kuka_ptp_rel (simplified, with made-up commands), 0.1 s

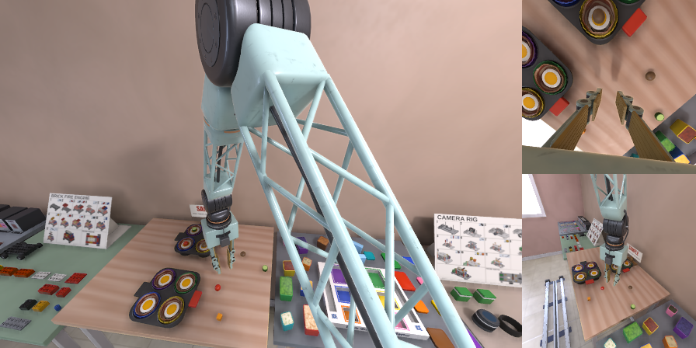R joints -39 37 117 2 26 2, 551 436 923, 0 2 -100, 58 -81 -2, 37. Torso joints 136. Base. Camera 71 221 1597, 89 11 -44, 12 -99 0

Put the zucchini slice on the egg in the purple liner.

PTP_REL {A1 1.81, A2 -0.11, A3 1.06, A4 -0.02, A5 -0.94, A6 -1.80}
